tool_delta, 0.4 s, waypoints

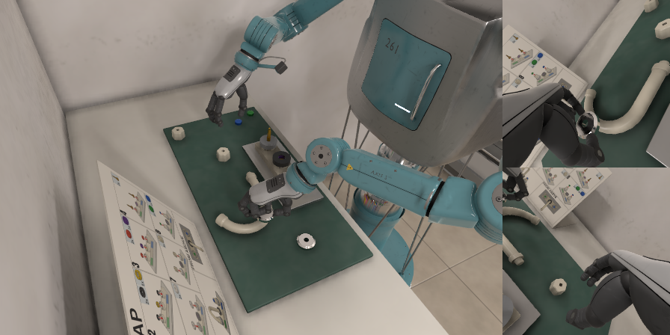R -40 557 761, 0 100 0, -82 0 -58, 54, tips 15 12 125, 24 81 126, 6 81 126. L 50 622 478, 0 100 0, 100 0 9, 22, tips 16 -21 107, 17 -72 107, 6 -45 63. Base. Camera 1480, 2 70 71, 100 -3 0

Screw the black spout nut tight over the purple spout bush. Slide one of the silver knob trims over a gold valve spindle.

R427527564500500503500t499500500i500500500m500500500 L500500500500500500485t501494499i501505499m500500500 B500500500
